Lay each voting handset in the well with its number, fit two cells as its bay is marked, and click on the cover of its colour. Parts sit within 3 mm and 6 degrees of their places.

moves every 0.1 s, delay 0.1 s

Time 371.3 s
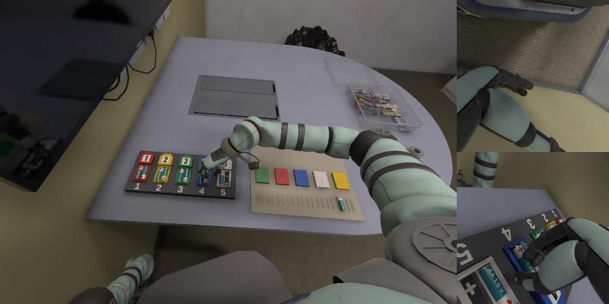C555 R489636324489599497404489473016t513524604i518552605m504553604e583582313 L421717219465505406480402502081t513510603i518411604m503410605e434624238 E483546

Ri500505501m499505503
Ri500507502m499507504
Ri500508502m499509505
R499505500i500509502m499510506
R499498500i500510502m499511506
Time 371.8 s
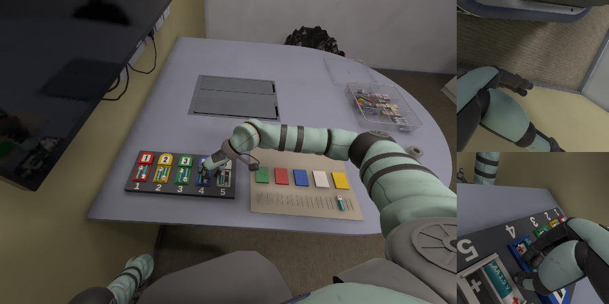C555 R488638325488599497405488473014t513524604i517551604m504550602e582582313 L421717219465505406480402502081t513510603i518411604m503410605e433624239 E483546

R499491500i501510502m499512506
R498489500i501508502m500512505
R498491499i500500501m500507502
Ri500496499m501497498
R500499498i500494499m500493497
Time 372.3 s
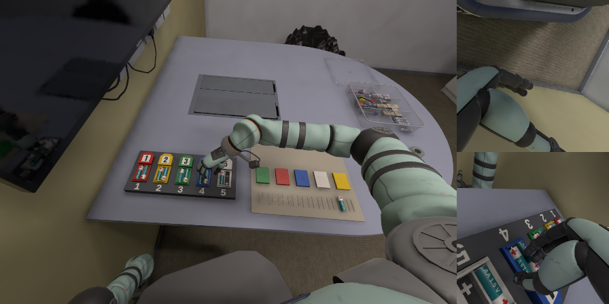C555 R489634324490599497404489473025t513524604i518560607m503562608e583580313 L421717219465505406480402503081t513510603i518411604m503410605e434624238 E483546

R500504499
R500508499m500497499
R500510499
R500511499
R501511499
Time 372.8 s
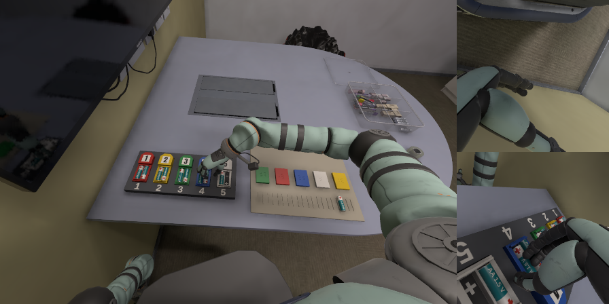C555 R488637324489599497404488473018t513524604i518554605m503555605e583582313 L421717219465505406480402502081t513510603i518411604m503410605e434624238 E483546

R502511500
Ri500502500
Ri500502501
R502510500m500502502
R502504500i499502501
R502496500500500498500i499503501
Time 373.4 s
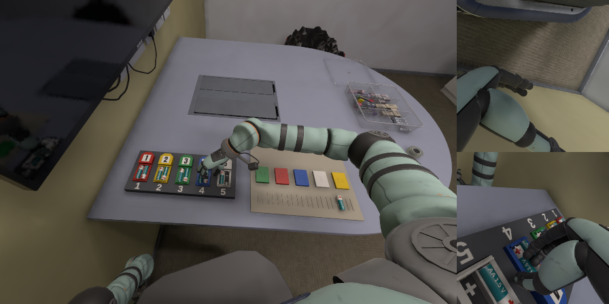C555 R488637325488599497405487473018t513524604i518554605m503554604e582583313 L421717219465505406480402502081t513510603i518411604m503410605e434624239 E483546

R506487499500496499500
R512480497500491499500i500500501
R523485494501483499500i501499500m500499499
R533493492501475499500
R540498491500470499500
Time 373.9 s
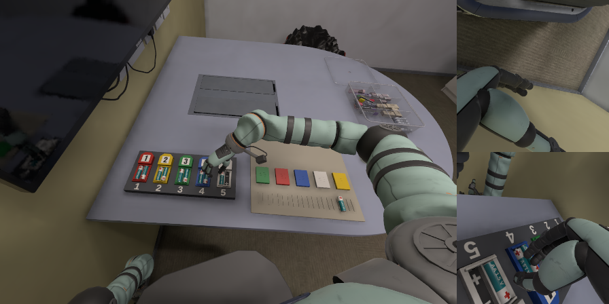C555 R494631323490599496409489460020t513524604i517556606m503556606e586577313 L421717219465505406480402503081t513510603i518411604m503410605e434624238 E483546

R544499491500466499500
R546499491500465499500
R546499491500465499500
R546499491501464499500
R546498490501464498500
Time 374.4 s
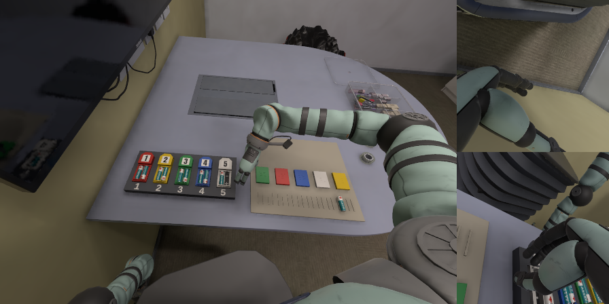C555 R518631318494600492449490414019t513524604i518555605m503555605e592568313 L421717219465505406480402503081t513510603i518411604m503410605e434624238 E483546

R546499490500464498500
R546499491500464499500
R547499491501464499500
R547499490501464499500
R547499490501464499500
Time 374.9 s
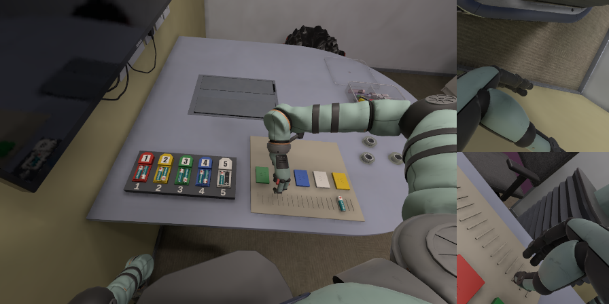C555 R544631314500600492514493401019t513524604i518555605m503555605e596557312 L421717219465505406480402503081t513510603i518411604m503410605e434624238 E483546

R547499490501465499500
R546498490501465499500
R546498490501464499500
R547499490501464500500
R547499490501464500500
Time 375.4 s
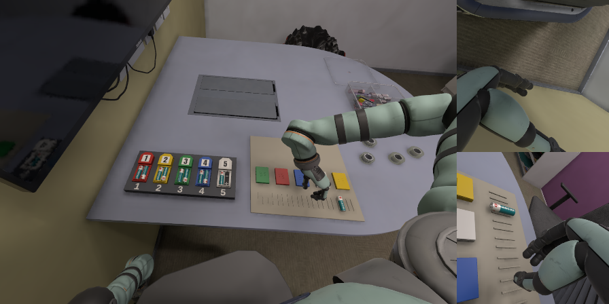C555 R569631309504600496572494431019t513524604i518555605m503555605e603546306 L421717219465505406480402503081t513510603i518411604m503410605e434624238 E483546

R545499490501465499500
R542500491500468499500
R533505493500474500500
R524511494501481500500
R513513496501490500500
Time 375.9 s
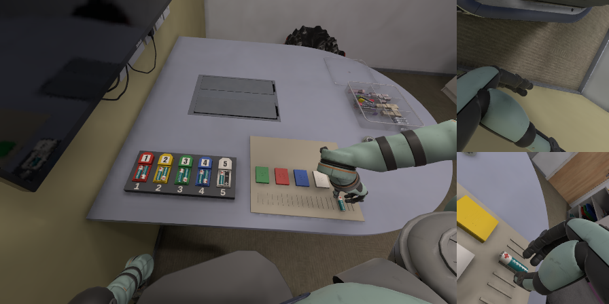C555 R592633305504600499599496483019t513524604i518555605m503555605e614539292 L421717219465505406480402503081t513510603i518411604m503410605e433624238 E483546

R504512498500496500500
R500507499
hold
hold
hold
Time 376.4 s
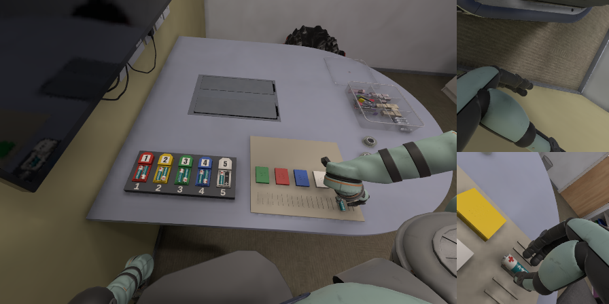C555 R595638304504600499600496493019t513524604i518555605m503555605e615540292 L421717219465505406480402503081t513510603i518411604m503410605e433624238 E483546

hold
hold
hold
R499497499
hold
hold
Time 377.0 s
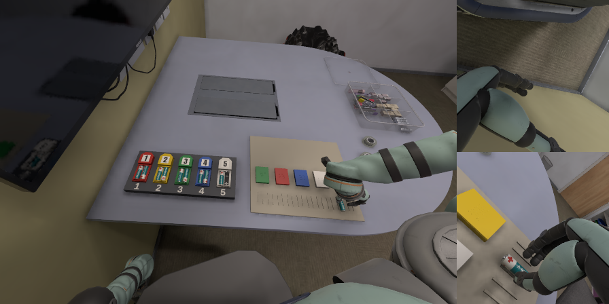C555 R595638304504600500600496493019t513524604i518555605m503555605e615540292 L421717219465505406480402503081t513510603i518411604m503410605e433624238 E483546

hold
R500504500500500499500
R501509500
R500509499
R500506499
R500503499
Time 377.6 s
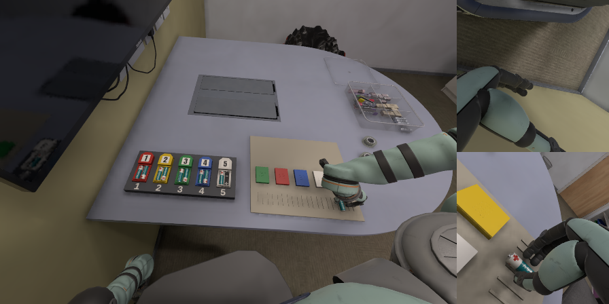C555 R596641304505600499600495493019t513524604i518555605m503555605e614543294 L421717219465505406480402503081t513510603i518411604m503410605e433624238 E483546

hold
hold
hold
Rt500503500i500495500m500495500
hold
Rt500504500i500494500m500495500
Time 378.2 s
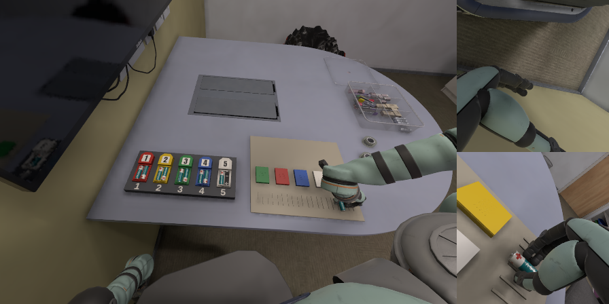C555 R596642304505600500600495493017t513524604i518555606m503554605e614543294 L421717219465505406480402503081t513510603i518411604m503410605e434624238 E483546

R500500499t500504500i500494500m500495500
Rt500505500i500499500m500500499
Rt500506500
Rt500504499i499495499m500498499
Rt500508497i499491497m500495499
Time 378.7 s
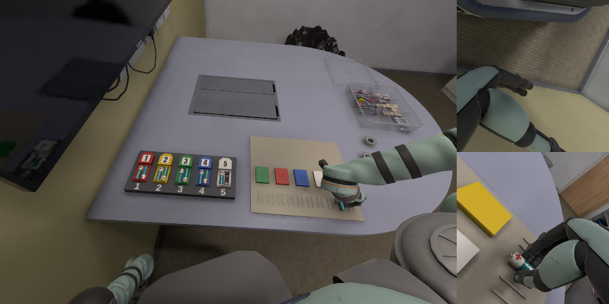C555 R596642304505600500600495493012t513526605i518551606m503551605e614543294 L421717219465505406480402503081t513510603i518411604m503410605e434624238 E483546

Rt501513496i499488496m500494499
Rt501514495i499488496
Ri499490496
Rt501515495
hold
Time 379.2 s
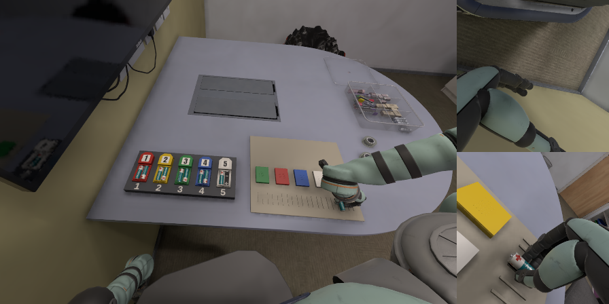C555 R596642304505600500600495493009t512527605i517548606m503549605e614543294 L421717219465505406480402503081t513510603i518411604m503410605e434624238 E483546

hold
R499500499
R499499499
R499495499
R499489499
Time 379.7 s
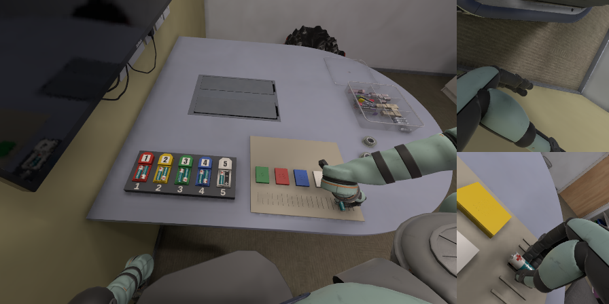C555 R596642304505600499600495493009t512527604i517548605m503549605e614543294 L421717219465505406480402503081t513510603i518411604m503410605e433624238 E483546

R498481499
R496474499500503499500
R491476501501508499500
R484486502501515499500
R477494504500522498500e484505524
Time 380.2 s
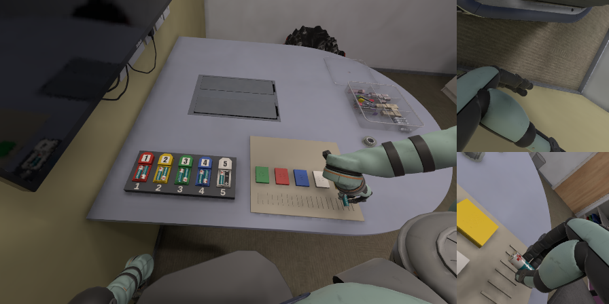C555 R593632305506600500599494484009t512527604i517548605m503549605e615538291 L421717219465505406480402502081t513510603i518411604m503410605e433624238 E483546

R471498505500528498500
R467498506500531498500
R466498505500532498500
R466499505500532499500
R467499505500532499500
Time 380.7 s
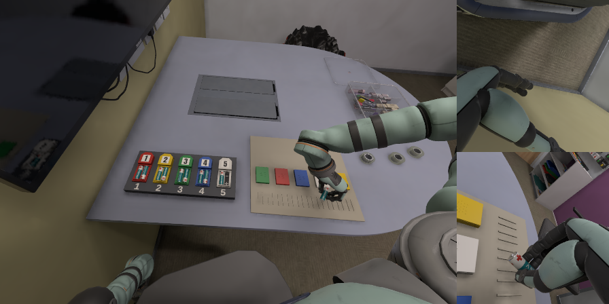C555 R577631308509600496575491435009t512527604i517548605m503549605e606543303 L421717219465505406480402503081t513510603i518411604m503410605e434624238 E483546

R467499506500532499500
R467499507499532499500
R467499506499532499500
R467499506499532499500
R467499506499532499500
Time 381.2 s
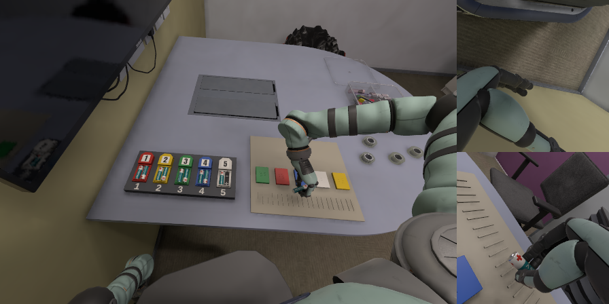C555 R558631311507599489524488404009t512527604i517548605m503549605e600552309 L421717219465505406480402503081t513510603i518411604m503410605e434624238 E483546

R468499506499532499500
R468499506499533500500
R468499506499533500500
R468499506499532500500
R468499506499532501500
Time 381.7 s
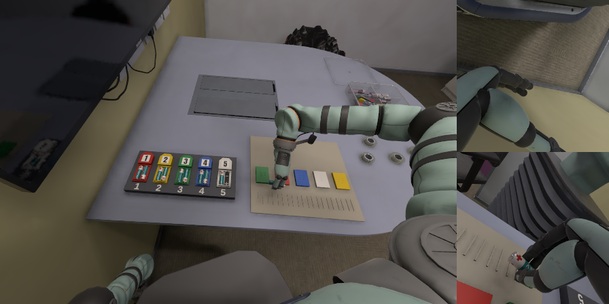C555 R540631315501599483464485408009t512527604i517548605m503549605e599560309 L421717219465505406480402503081t513510603i518411604m503410605e434624238 E483546

R468499506499533501500e504509495
R468499505499533501500
R468499505500533501500
R468500505500533501500
R468500505500533501500
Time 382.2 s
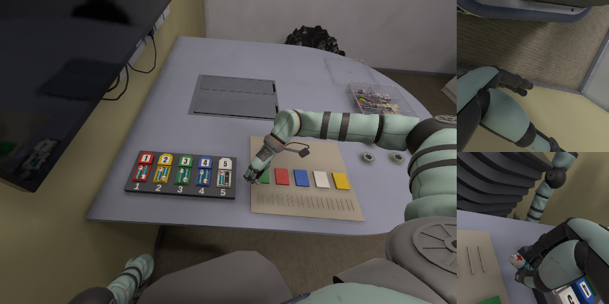C555 R522631318490598483418482446009t512527604i517548605m503549605e601565307 L421717219465505406480402503081t513510603i518411604m503410605e434624238 E483546

R468500505500532502500
R470500505500531502500
R473502504500528502500
R478505502501522502500
R485507501501514501500
